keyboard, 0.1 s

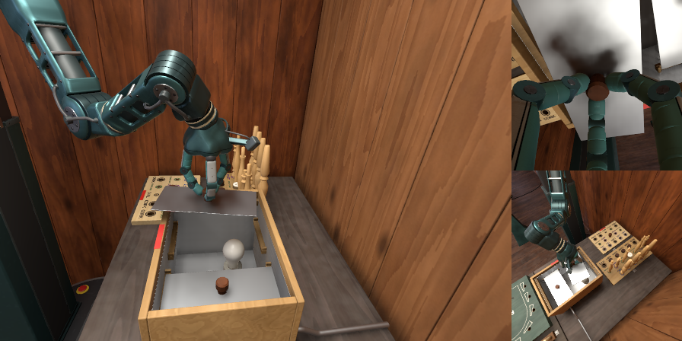R -81 294 491, 0 100 0, -67 0 -75, 18, tips 0 -17 152, 16 9 151, -14 8 152. Base. Camera 557, 3 44 90, 100 -8 0

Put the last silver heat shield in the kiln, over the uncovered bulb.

> d5 f6 w1 q2 x15
